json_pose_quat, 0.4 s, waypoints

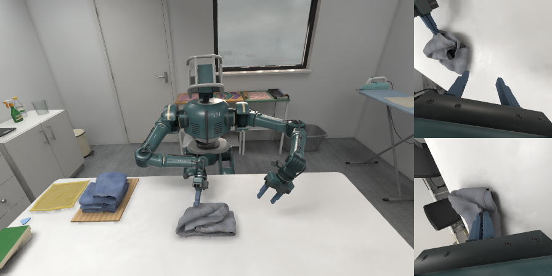R 467 -56 47, 74 -13 -66, -64 12 -75, 3. L 535 260 139, -1 -46 -89, 0 89 -46, 61. Base. Camera 1217 28 803, -89 -2 -46, -1 100 -4
{"right": {"position": [0.467, -0.056, 0.047], "rotation": [0.268, -0.582, 0.699, -0.317], "gripper": 0.003}, "left": {"position": [0.535, 0.260, 0.139], "rotation": [0.006, 0.000, -0.971, 0.239], "gripper": 0.061}, "base": [0.000, 0.000, 0.000]}

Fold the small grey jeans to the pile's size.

{"right": {"position": [0.470, -0.053, 0.069], "rotation": [0.236, -0.627, 0.671, -0.318], "gripper": 0.004}}
